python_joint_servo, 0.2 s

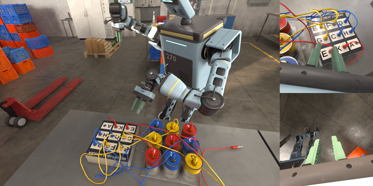R joints 143 75 -94 115 115 -115 46, 329 -387 437, 0 0 -100, 0 -100 0, 26. L joints 74 29 -69 112 19 -99 80, 546 142 210, 72 17 -68, 24 -97 1, 25. Torso joints 491. Base. Camera 820 614 710, -44 -68 -58, -82 57 -4
right.servo_j([2.491, 1.302, -1.647, 2.014, 2.008, -2.000, 0.806])
right.gripper.move(0.026)
left.servo_j([1.287, 0.512, -1.211, 1.960, 0.332, -1.719, 1.393])
left.gripper.move(0.025)
torso.move(0.491)
base.move(0.000, 0.000, 0.000)

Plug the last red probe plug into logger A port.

right.servo_j([2.489, 1.302, -1.649, 2.014, 2.007, -1.999, 0.805])
left.servo_j([1.288, 0.659, -1.157, 2.065, 0.402, -1.703, 1.358])
